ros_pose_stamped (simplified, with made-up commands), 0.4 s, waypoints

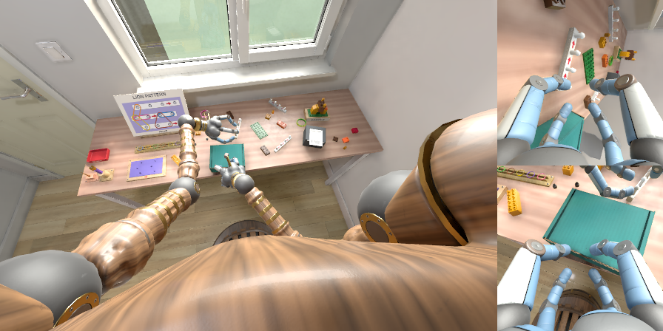R 502 16 823, 62 23 -75, -33 -79 -51, 58, tips 0 -39 179, 39 0 179, 0 39 179, -38 -1 179. L 744 -63 838, 5 -83 -56, 73 -35 58, 56, tips 0 38 179, 38 0 179, 0 -38 179, -38 0 179. Base. Camera 95 -14 1710, 42 -9 -90, -22 -98 0
right_pose: {position: {x: 0.5016, y: 0.0164, z: 0.8232}, orientation: {x: -0.902, y: 0.250, z: -0.287, w: 0.205}}
right_gripper: {position: 0.0578}
right_thumb: {thumb_x: 0.0000, thumb_y: -0.0388, thumb_z: 0.1788}
right_index: {index_x: 0.0387, index_y: -0.0003, index_z: 0.1785}
right_middle: {middle_x: 0.0002, middle_y: 0.0386, middle_z: 0.1786}
right_ring: {ring_x: -0.0382, ring_y: -0.0005, ring_z: 0.1788}
left_pose: {position: {x: 0.7442, y: -0.0630, z: 0.8377}, orientation: {x: 0.805, y: 0.364, z: -0.166, w: 0.438}}
left_gripper: {position: 0.0560}
left_thumb: {thumb_x: 0.0000, thumb_y: 0.0381, thumb_z: 0.1786}
left_index: {index_x: 0.0377, index_y: 0.0001, index_z: 0.1791}
left_middle: {middle_x: -0.0004, middle_y: -0.0375, middle_z: 0.1787}
left_ring: {ring_x: -0.0376, ring_y: 0.0003, ring_z: 0.1790}
base: {forward: 0.0000, left: 0.0000, turn_left: 0.000}

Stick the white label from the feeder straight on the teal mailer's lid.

right_pose: {position: {x: 0.4980, y: -0.0219, z: 0.8775}, orientation: {x: -0.892, y: 0.259, z: -0.303, w: 0.212}}
right_gripper: {position: 0.0336}
right_thumb: {thumb_x: 0.0000, thumb_y: -0.0256, thumb_z: 0.1788}
right_index: {index_x: 0.0261, index_y: 0.0000, index_z: 0.1785}
right_middle: {middle_x: 0.0002, middle_y: 0.0262, middle_z: 0.1787}
right_ring: {ring_x: -0.0250, ring_y: -0.0001, ring_z: 0.1789}
left_pose: {position: {x: 0.7499, y: -0.0619, z: 0.8627}, orientation: {x: 0.818, y: 0.344, z: -0.164, w: 0.431}}
left_gripper: {position: 0.0491}
left_thumb: {thumb_x: 0.0000, thumb_y: 0.0331, thumb_z: 0.1786}
left_index: {index_x: 0.0317, index_y: 0.0001, index_z: 0.1791}
left_middle: {middle_x: -0.0004, middle_y: -0.0325, middle_z: 0.1787}
left_ring: {ring_x: -0.0316, ring_y: 0.0003, ring_z: 0.1790}
